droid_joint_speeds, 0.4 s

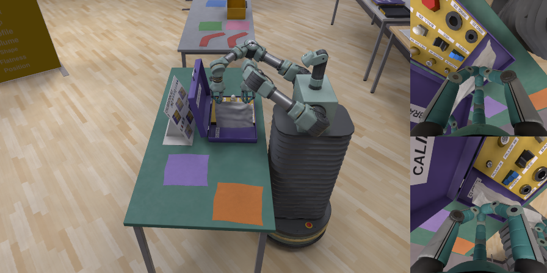R joints 114 26 -110 84 -99 102 21, 551 -152 231, 0 0 -100, -100 0 0, 0, tips 0 0 146, 11 7 138, -3 8 148. L joints 120 -16 -105 84 -83 86 -134, 369 -185 215, 0 0 -100, -94 34 0, 0, tips 0 9 146, 6 -2 148, -9 -3 146. Torso joints 332. Base. Camera 475 1464 1354, 8 -75 -66, -100 -7 -4

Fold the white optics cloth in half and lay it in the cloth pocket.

[-0.07, -0.04, 0.01, 0.01, -0.02, -0.06, 0.09, 0.80, 0.000, 0.000, 0.000, 0.000, 0.000, 0.000, 0.000, 0.000, 0.000, -0.05, 0.08, -0.04, 0.16, -0.05, -0.10, 0.10, 0.72, 0.000, 0.000, 0.000, 0.000, 0.000, 0.000, 0.000, 0.000, 0.000, 0.000, 0.000, 0.000, 0.000]
